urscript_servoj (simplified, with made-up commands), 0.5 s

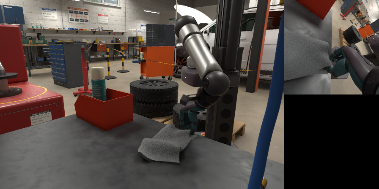R joints -62 72 34 59 134 -96 -19, 231 484 15, -8 -6 -100, 42 -91 2, 25, tips 16 28 124, 21 67 125, 4 69 125, -13 69 122, -28 71 109. Torso joints 481. Camera 430 1182 346, -3 -97 -26, -100 3 0
servoj([-1.0780, 1.2569, 0.5949, 1.0359, 2.3417, -1.6799, -0.3255])
rq_move(190)
set_thumb([0.016, 0.028, 0.124])
set_index([0.021, 0.067, 0.125])
set_middle([0.004, 0.069, 0.125])
set_ring([-0.013, 0.069, 0.122])
set_little([-0.028, 0.071, 0.109])
set_torso([0.481])

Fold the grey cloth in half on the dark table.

servoj([-1.0800, 1.2244, 0.5962, 1.1299, 2.2627, -1.6270, -0.4087])
rq_move(255)
set_thumb([0.017, 0.047, 0.119])
set_index([0.021, 0.057, 0.123])
set_middle([0.004, 0.063, 0.124])
set_ring([-0.013, 0.063, 0.122])
set_little([-0.028, 0.064, 0.109])
